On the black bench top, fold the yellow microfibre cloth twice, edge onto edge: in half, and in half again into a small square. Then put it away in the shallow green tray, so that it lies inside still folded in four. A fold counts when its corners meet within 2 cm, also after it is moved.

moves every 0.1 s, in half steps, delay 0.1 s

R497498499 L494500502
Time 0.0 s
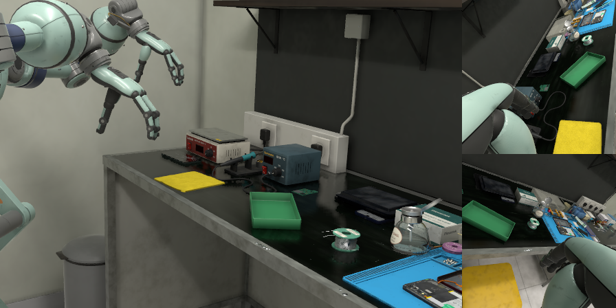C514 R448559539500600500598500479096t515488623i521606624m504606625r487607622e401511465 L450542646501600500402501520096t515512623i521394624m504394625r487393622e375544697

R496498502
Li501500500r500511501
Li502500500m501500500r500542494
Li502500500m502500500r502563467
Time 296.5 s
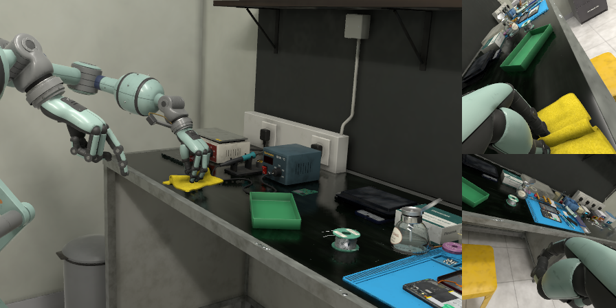C514 R438568490500600500599500488000t533578594i529609621m505540564r490538559e364529425 L477609639501600500423500563000t514462626i524448626m507447626r490460560e385548693

L496492502r500499497
L496478502
L496464502r500499499
L498452501r500499499
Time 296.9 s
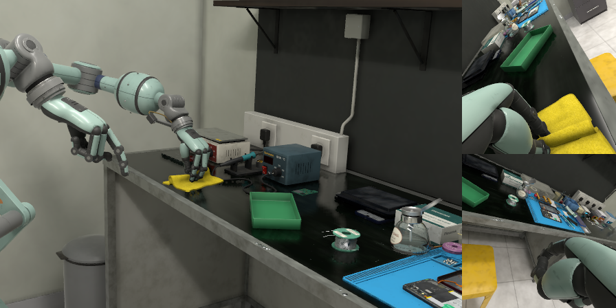C514 R438568490500600500599500488000t533578594i529609621m505540564r490538559e364529425 L477607639500600500423500564000t514462626i524448626m507447626r490459557e385547693

L498448501r500499499
L496446502r500499499
L496448502500498500500
L493452499501494502500
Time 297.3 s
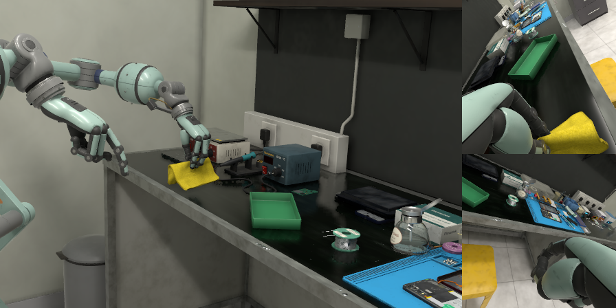C514 R438568490500600500599500488000t533578594i529609621m505540564r490538559e364529425 L477596639500600500423500563000t514462626i524448626m507447626r490457556e385544694

L490458496502488504500
L482470492502478506500
L476480488504470505500
L470488486505466507500
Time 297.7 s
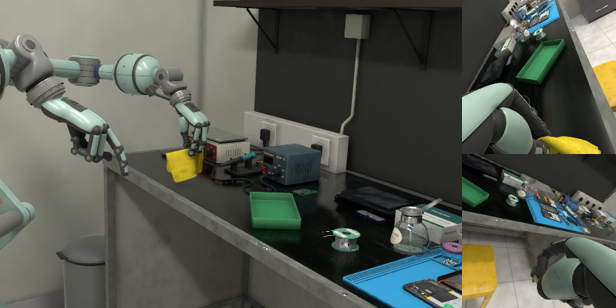C514 R438568490500600500599500488000t533578594i529609621m505540564r490538559e364529425 L475589637497600501416497554000t514462626i524448626m507447626r490457556e384542694

L470488486503464507500
L470490486504464509500
L470492486504464509500
L470496484501464508500e530518483
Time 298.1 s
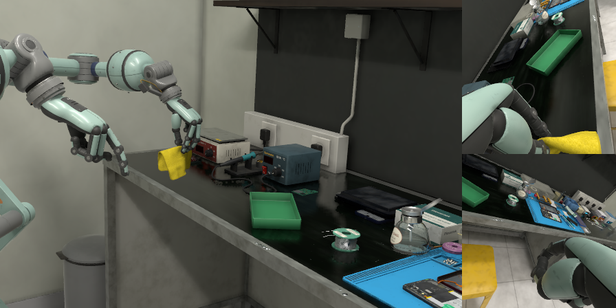C514 R438568490500600500599500488000t533578594i529609621m505540564r490538559e364529425 L469587634491600503405490531000t513462626i524448626m507447626r490457556e385542694

L472498484499462509500e532520483
L472498484500464511500
L472502484498464512500
L472502484498464512500
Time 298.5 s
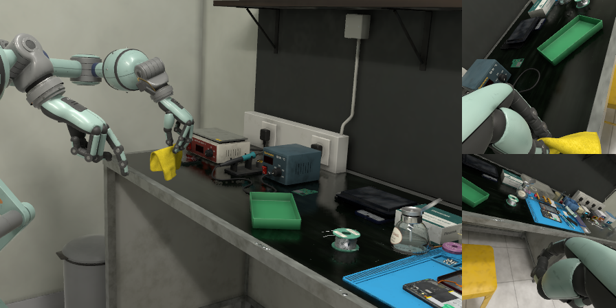C514 R438568490500600500599500488000t533578594i529609621m505540564r490538559e364529425 L463587630483599499402483505000t513462626i524449626m507447626r490457556e388543693

L470502484498464512500
L470500484499464509500
L470500484499464509500
L470500484498464512500
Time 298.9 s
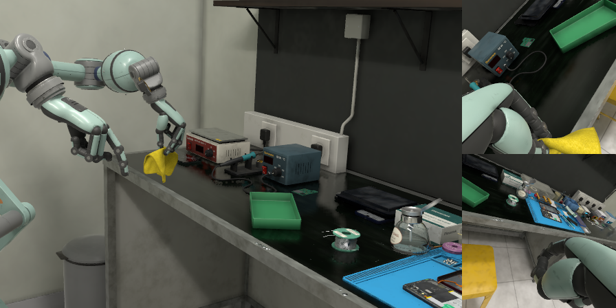C514 R438568490500600500599500488000t533578594i529609621m505540564r490538559e364529425 L457587626477597492405476479000t513462626i524449626m507447626r490457556e391546690

L472502484498464512500
L472502485498466512500
L473502487499470509500
L478500489499476507500
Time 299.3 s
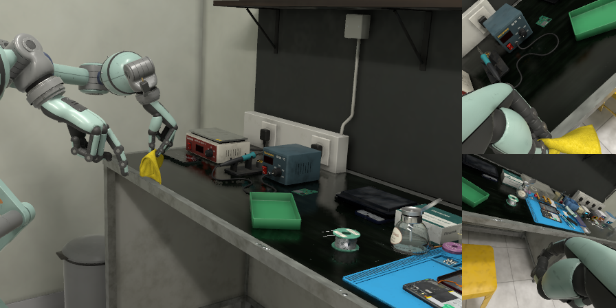C514 R438568490500600500599500488000t533578594i529609621m505540564r490538559e364529425 L451588623472595484416468457000t512462625i524449626m507447626r490457556e395549687

L486500493500484504500
hold
L496500500
hold
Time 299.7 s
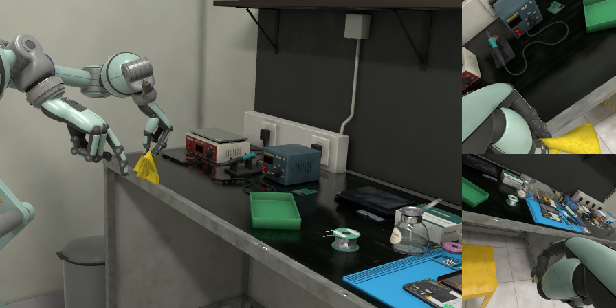C514 R438568490500600500599500488000t533578594i529609621m505540564r490538559e364529425 L449588621471594482421466449000t512462625i524449626m507447626r490457556e396550686

L496498502
hold
hold
L498498501500498500500
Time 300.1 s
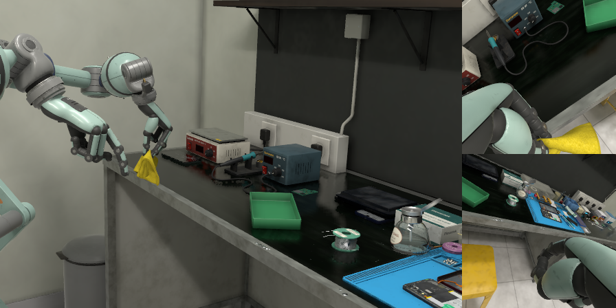C514 R438568490500600500599500488000t533578594i529609621m505540564r490538559e364529425 L449588621471594482421466449000t512462625i524449626m507447626r490457556e396550686

hold
hold
hold
hold
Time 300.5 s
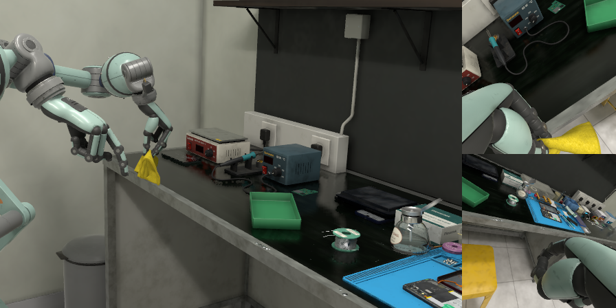C514 R438568490500600500599500488000t533578594i529609621m505540564r490538559e364529425 L449588621471594482422466448000t512462625i524449626m507447626r490457556e396550686

hold
hold
hold
hold
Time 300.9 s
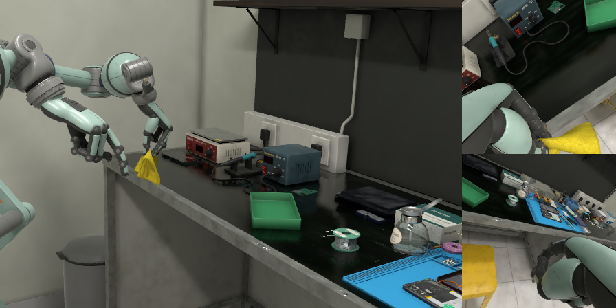C514 R438568490500600500599500488000t533578594i529609621m505540564r490538559e364529425 L449588621471594482422466448000t512462625i524449626m507447626r490457556e396550686

hold
hold
hold
L492504497497500503500
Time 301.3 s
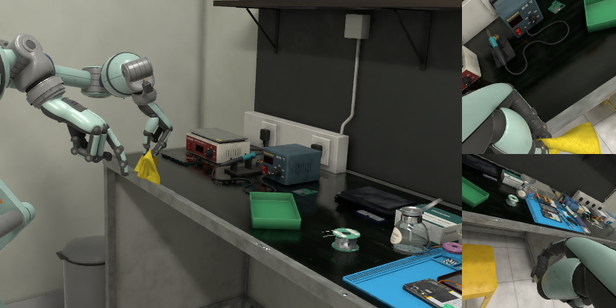C514 R438568490500600500599500488000t533578594i529609621m505540564r490538559e364529425 L449588621471594482422466448000t512462625i524449626m507447626r490457556e396550686

L487508495494500507500
L484520492493500509500
L484530492495500509500
L487542495496500506500
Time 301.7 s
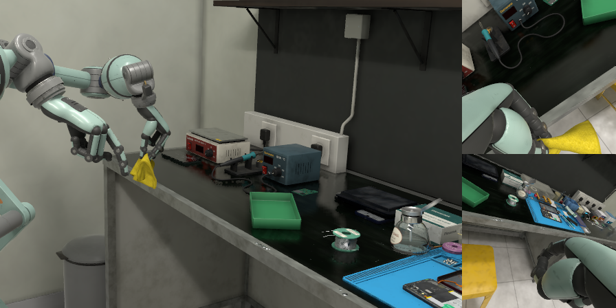C514 R438568490500600500599500488000t533578594i529609621m505540564r490538559e364529425 L446592619466591478424459450000t512462625i524449626m507447626r490457556e396551686

L493548499
L499548503498500501500
L502546506
L510536509
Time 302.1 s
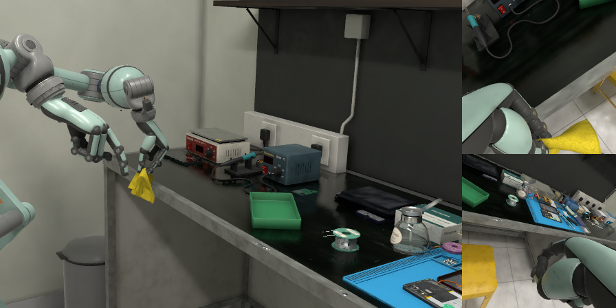C514 R438568490500600500599500488000t533578594i529609621m505540564r490538559e364529425 L446602619464591477424457450000t512462625i524449626m507447626r490457556e394554687

L517526515
L525516518
L529508523
L531502524
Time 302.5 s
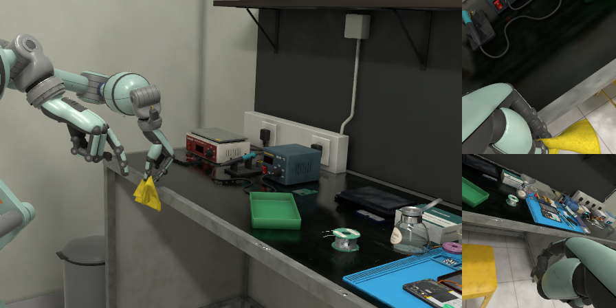C514 R438568490500600500599500488000t533578594i529609621m505540564r490538559e364529425 L451606623464591477424457450000t512462625i524449626m507447626r490457556e394555686

L531500524
L531498522
L531498524
L531498524
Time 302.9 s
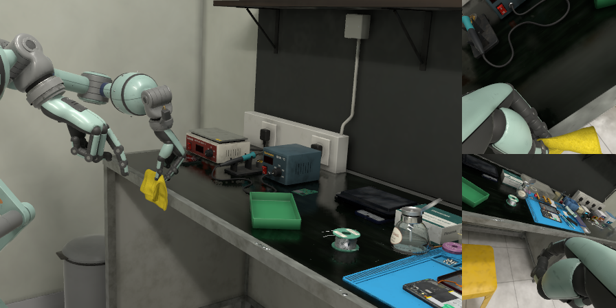C514 R438568490500600500599500488000t533578594i529609621m505540564r490538559e364529425 L459607628464590477424457450000t512462625i524449626m507447626r490457556e395555686

L531498522e525508481
L533498521e525508481
L533498523
L531498524
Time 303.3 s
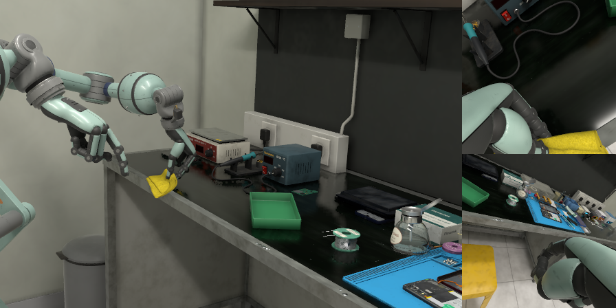C514 R438568490500600500599500488000t533578594i529609621m505540564r490538559e364529425 L466606632464591477424457450000t512462625i524449626m507447626r490457556e397555685

L531500524
L531500524
L531498522
L528498521
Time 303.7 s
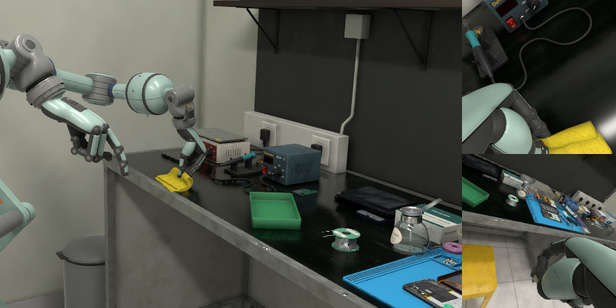C514 R438568490500600500599500488000t533578594i529609621m505540564r490538559e364529425 L473607637465591477424457451000t512462625i524449626m507447626r490457556e399555683

L525498520
L520498516
L513498510
hold
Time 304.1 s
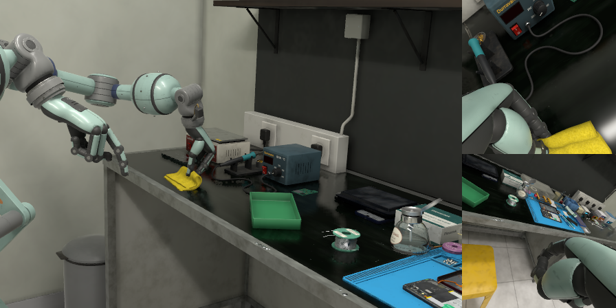C514 R438568490500600500599500488000t533578594i529609621m505540564r490538559e364529425 L478607640465591477424458450000t512462625i524449626m507447626r490457556e401556681

hold
hold
hold
L496494502500498500500
L496488500500496500500
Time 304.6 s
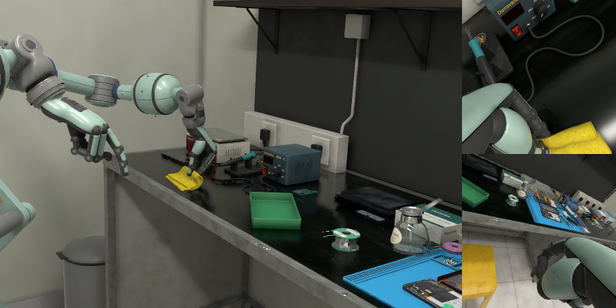C514 R438568490500600500599500488000t533578594i529609621m505540564r490538559e364529425 L478606640465591477424458450000t512462625i524449626m507447626r490457556e401556681

L492480497500492500500
L487474495500490500500
L484470494500488500500
L482470492500488500500
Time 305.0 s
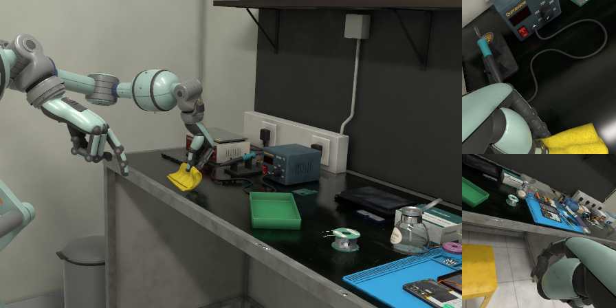C514 R438568490500600500599500488000t533578594i529609621m505540564r490538559e364529425 L476602639466591474428458445000t512462625i524449626m507447626r490457556e401554682

L481470491500488500500
L481474491500490500500
L484482494500492500500
L488488496500494500500
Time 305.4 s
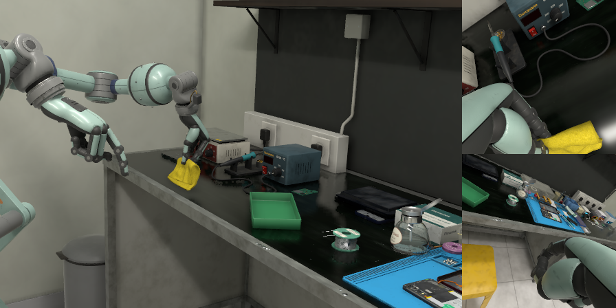C514 R438568490500600500599500488000t533578594i529609621m505540564r490538559e364529425 L473597637469591472432458440000t512462625i524449626m507447626r490457556e400553683

L493494499
hold
hold
hold
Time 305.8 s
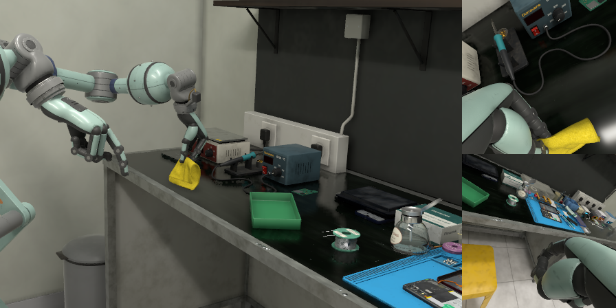C514 R438568490500600500599500488000t533578594i529609621m505540564r490538559e364529425 L473596637469591472433458439000t512462625i524449626m507447626r490457556e400553683

hold
hold
hold
hold
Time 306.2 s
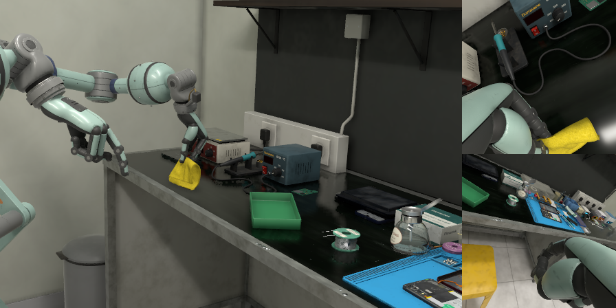C514 R438568490500600500599500488000t533578594i529609621m505540564r490538559e364529425 L473596637469591472433458439000t512462625i524449626m507447626r490457556e400553683

hold
hold
hold
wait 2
L499500503498500501500
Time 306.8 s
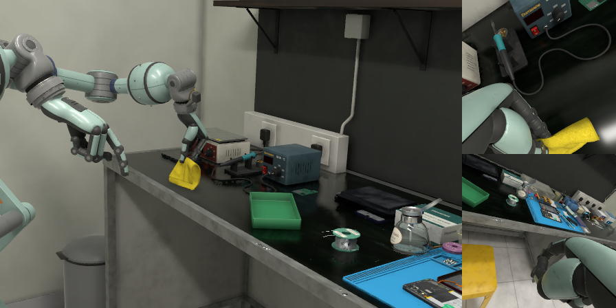C514 R438568490500600500599500488000t533578594i529609621m505540564r490538559e364529425 L473596637469591472433458439000t512462625i524449626m507447626r490457556e400553683

L504504505
L511508511497500503500
L514514514495500504500
L519516514495502504500
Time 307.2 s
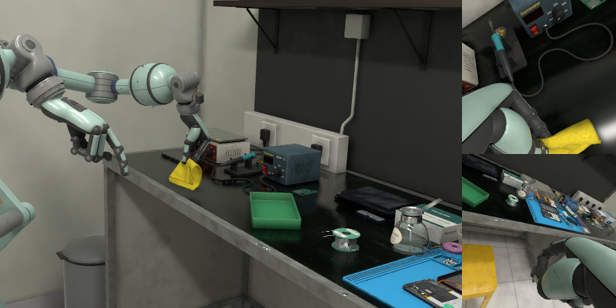C514 R438568490500600500599500488000t533578594i529609621m505540564r490538559e364529425 L475598638467589470434455440000t512462625i524449626m507447626r490457556e401554682

L519520514497504503500
L518522512500506500500
L514524514503506497500
L513522510504506494500
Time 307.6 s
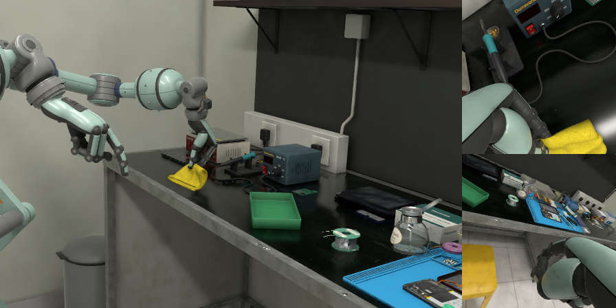C514 R438568490500600500599500488000t533578594i529609621m505540564r490538559e364529425 L479603641465589471432454443000t512462625i524449626m507447626r490457556e403555680

L510520509504504494500
L507514506502504495500
L504508505
L500504504501500497500
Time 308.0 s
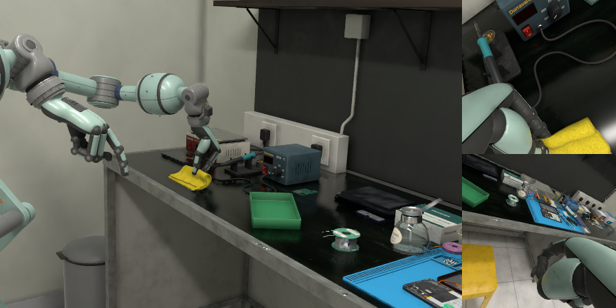C514 R438568490500600500599500488000t533578594i529609621m505540564r490538559e364529425 L482606643466590473429457444000t512462625i524449626m507447626r490457556e403557679

hold
L496498502
hold
L497498499500500500500t504480493m499509496
L497498499t504488496i499502499m499502498r500501502
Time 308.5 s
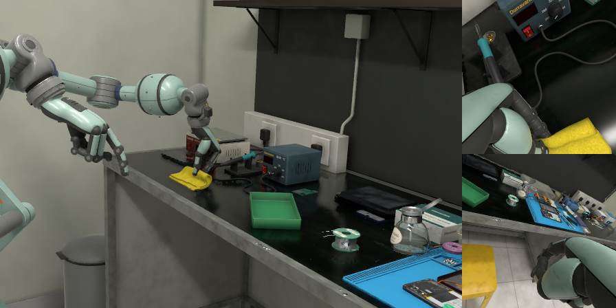C514 R438568490500600500599500488000t533578594i529609621m505540564r490538559e364529425 L482607643467591474429458444000t512462625i524449626m507447626r490457556e403557680

Lt503504498i501487501m499491499r500501505
Lt503514499i501481500m499483499r500500507
Lt502517499i500481499m500484500r500500507
Li499489499r500501505
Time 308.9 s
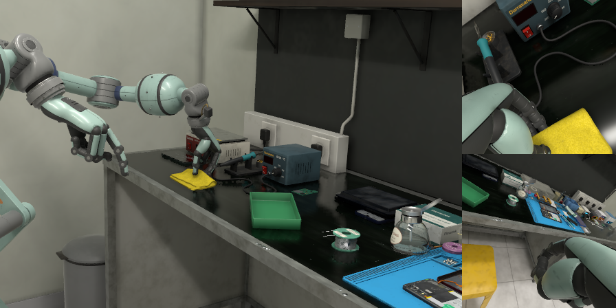C514 R438568490500600500599500488000t533578594i529609621m505540564r490538559e364529425 L482607643467591474429458444026t515473624i524432626m506432625r490458563e403557679

Lt500505500m500497500r500502503
Li499500500
Li500501500r500501501
L496496502
hold
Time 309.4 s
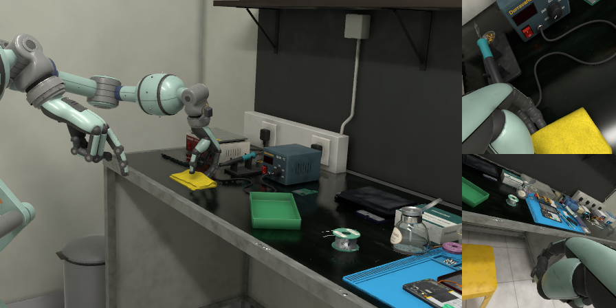C514 R438568490500600500599500488000t533578594i529609621m505540564r490538559e364529425 L482606643467591474429458444034t515478624i523429625m506429625r490460566e403557679

hold
L498496501
L501496502
L504492505
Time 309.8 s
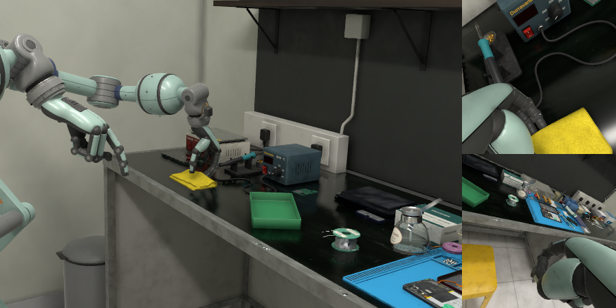C514 R438568490500600500599500488000t533578594i529609621m505540564r490538559e364529425 L482606643467591474429458444034t515478624i523429625m506429625r490460566e403556679

L505486507501500497500
L504480505506502493500
L498474501512504486500
L490470496515504479500
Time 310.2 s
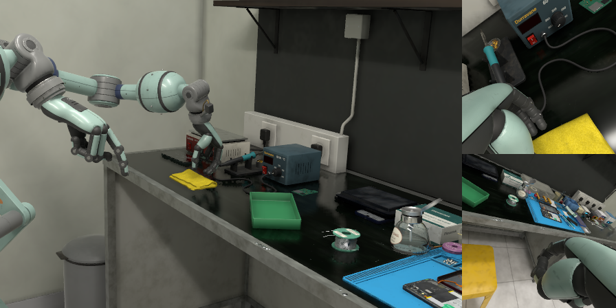C514 R438568490500600500599500488000t533578594i529609621m505540564r490538559e364529425 L483602644471593478426464443034t515478624i523429625m506429625r490460566e403555680

L478472489517504473500
L470480484521504472500
L466492480521504472500
L467500479518504475500e496502502
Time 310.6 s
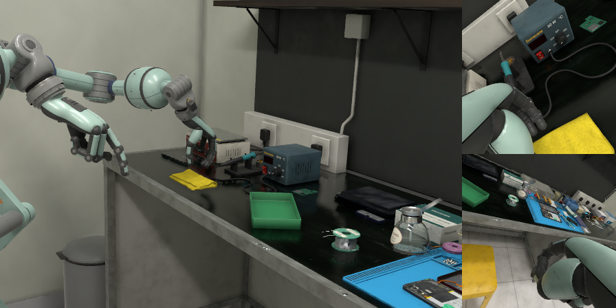C514 R438568490500600500599500488000t533578594i529609621m505540564r490538559e364529425 L479599641490599493420487442034t515478624i523429625m506429625r490460566e398553684

L474502485514502481500
L483500490507500486500
L490500496
hold
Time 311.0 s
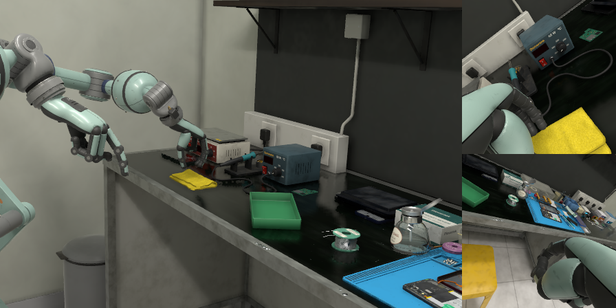C514 R438568490500600500599500488000t533578594i529609621m505540564r490538559e364529425 L476599639500600500419500442034t515478624i523429625m506429625r490460566e396552686

hold
L499506503500502500500
L500516504502504499500
L502526506502504499500
L504532505500504500500
